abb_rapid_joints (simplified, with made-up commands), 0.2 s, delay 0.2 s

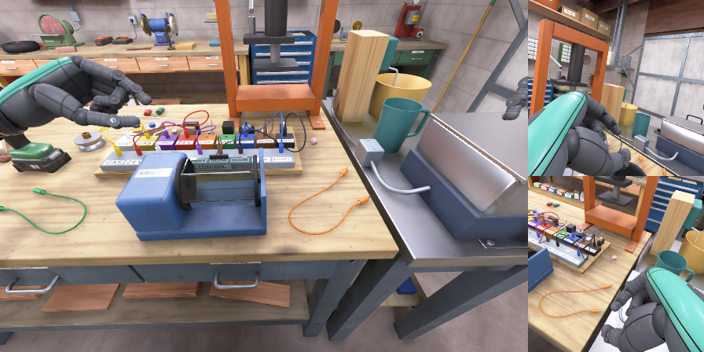R joints 52 68 -1 105 103 -95 24, 433 -302 283, -14 46 -88, 96 29 0, 10, tips 15 29 124, 15 64 126, 6 44 75, -10 40 66, -21 39 60. L joints -13 61 43 128 129 -47 6, 399 225 288, 11 -89 -43, -84 15 -52, 10, tips 15 -29 124, 15 -65 126, 7 -43 74, -10 -40 66, -22 -39 59. Torso joints 247. Base. Head 7 34. Camera 141 10 407, 75 10 -66, 12 -99 -1
T_ROB_R: MoveAbsJ [51.7,68.0,-1.5,105.3,103.0,-94.5,23.7], v10, fine, tool0;
T_ROB_R: g_MoveTo 10.2;
T_ROB_R: Set_thumb [15.2,28.8,124.4];
T_ROB_R: Set_index [15.0,64.4,125.6];
T_ROB_R: Set_middle [6.5,43.6,74.5];
T_ROB_R: Set_ring [-9.8,40.3,66.3];
T_ROB_R: Set_little [-21.4,39.2,60.0];
T_ROB_L: MoveAbsJ [-13.3,60.7,43.1,128.3,129.4,-46.8,5.7], v10, fine, tool0;
T_ROB_L: g_MoveTo 10.2;
T_ROB_L: Set_thumb [15.4,-28.7,124.1];
T_ROB_L: Set_index [15.1,-64.8,125.8];
T_ROB_L: Set_middle [6.6,-43.2,73.7];
T_ROB_L: Set_ring [-10.3,-40.3,65.7];
T_ROB_L: Set_little [-21.7,-38.9,59.4];
Set_torso [247.2];
Set_base [0.0,0.0,0.0];
Set_head [6.8,34.3];

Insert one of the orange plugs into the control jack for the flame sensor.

T_ROB_R: g_MoveTo 10.4;
T_ROB_R: Set_thumb [15.2,28.7,124.4];
T_ROB_R: Set_index [14.6,64.8,125.6];
T_ROB_R: Set_middle [6.4,43.5,74.6];
T_ROB_R: Set_ring [-9.9,40.3,66.5];
T_ROB_R: Set_little [-21.3,39.4,59.6];
T_ROB_L: MoveAbsJ [-4.9,69.3,26.3,122.6,139.8,-44.9,2.9], v400, fine, tool0;
T_ROB_L: g_MoveTo 10.5;
T_ROB_L: Set_thumb [15.3,-28.7,124.1];
T_ROB_L: Set_index [15.0,-64.1,125.8];
T_ROB_L: Set_middle [6.5,-43.2,73.9];
T_ROB_L: Set_ring [-10.5,-40.6,64.9];
T_ROB_L: Set_little [-20.7,-38.9,58.7];
Set_base [-0.1,0.0,0.0];
Set_head [6.6,34.3];
